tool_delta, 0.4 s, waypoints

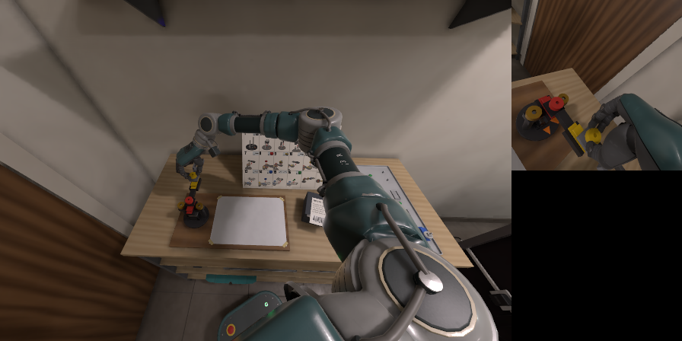R -241 512 410, -6 100 -2, -94 -6 -35, 18, tips 14 31 123, 24 63 126, 6 65 125, -10 40 60, -21 40 54. Base. Head -29 50. Camera 694, 0 77 64, 100 0 0

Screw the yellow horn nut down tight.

R499499500500496554486t502511497i498490497m500492497r500501497l500501498 B500500500 E500500
